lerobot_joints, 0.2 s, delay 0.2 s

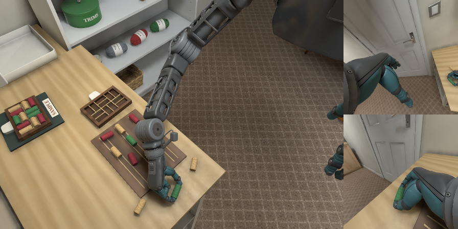R joints 20 33 -26 78 76 -45 2, 588 -201 19, -8 62 -78, 99 14 0, 27, tips 15 16 124, 16 73 125, 6 44 71, -10 40 62. L joints 99 33 -71 114 67 -102 88, 493 54 454, 5 -11 -99, -98 -19 -3, 96, tips 15 12 123, 21 -106 124, 4 -106 125, -13 -107 122. Torso joints 506. Base. Camera 808 -76 817, -49 -30 -82, -52 85 -1
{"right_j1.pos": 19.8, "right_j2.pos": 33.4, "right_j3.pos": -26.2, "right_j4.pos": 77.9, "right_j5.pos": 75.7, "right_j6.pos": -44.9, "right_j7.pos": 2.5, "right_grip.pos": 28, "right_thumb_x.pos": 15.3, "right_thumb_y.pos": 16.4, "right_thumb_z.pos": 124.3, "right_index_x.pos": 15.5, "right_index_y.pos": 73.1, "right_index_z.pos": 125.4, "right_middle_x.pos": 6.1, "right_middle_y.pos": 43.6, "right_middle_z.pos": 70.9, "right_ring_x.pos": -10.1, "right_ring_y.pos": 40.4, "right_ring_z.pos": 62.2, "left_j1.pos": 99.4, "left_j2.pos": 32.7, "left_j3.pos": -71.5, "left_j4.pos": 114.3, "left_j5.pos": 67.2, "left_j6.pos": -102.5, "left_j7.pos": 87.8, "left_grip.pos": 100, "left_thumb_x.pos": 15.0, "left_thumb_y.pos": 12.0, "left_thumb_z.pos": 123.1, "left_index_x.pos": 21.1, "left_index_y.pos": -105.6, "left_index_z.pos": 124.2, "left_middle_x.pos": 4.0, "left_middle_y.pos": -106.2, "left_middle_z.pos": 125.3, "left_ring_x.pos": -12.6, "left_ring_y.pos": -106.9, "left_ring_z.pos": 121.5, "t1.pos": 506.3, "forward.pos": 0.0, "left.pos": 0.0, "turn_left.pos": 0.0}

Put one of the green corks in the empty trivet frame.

{"right_j1.pos": 14.9, "right_j2.pos": 41.0, "right_j3.pos": -21.2, "right_j4.pos": 85.9, "right_j5.pos": 78.2, "right_j6.pos": -46.4, "right_j7.pos": 5.6, "right_grip.pos": 13, "right_thumb_x.pos": 16.1, "right_thumb_y.pos": 26.1, "right_thumb_z.pos": 123.3, "right_index_x.pos": 16.4, "right_index_y.pos": 62.5, "right_index_z.pos": 123.2, "right_middle_x.pos": 6.2, "right_middle_y.pos": 43.7, "right_middle_z.pos": 66.4, "right_ring_x.pos": -10.1, "right_ring_y.pos": 40.9, "right_ring_z.pos": 57.8, "left_j1.pos": 99.4, "left_j2.pos": 32.7, "left_j3.pos": -71.5, "left_j4.pos": 114.3, "left_j5.pos": 67.2, "left_j6.pos": -102.5, "left_j7.pos": 87.7, "left_grip.pos": 100, "left_thumb_x.pos": 15.0, "left_thumb_y.pos": 11.9, "left_thumb_z.pos": 123.1, "left_index_x.pos": 21.1, "left_index_y.pos": -105.6, "left_index_z.pos": 124.2, "left_middle_x.pos": 4.0, "left_middle_y.pos": -106.2, "left_middle_z.pos": 125.3, "left_ring_x.pos": -12.6, "left_ring_y.pos": -106.9, "left_ring_z.pos": 121.5, "t1.pos": 506.3, "forward.pos": -0.1, "left.pos": -0.2, "turn_left.pos": 0.0}
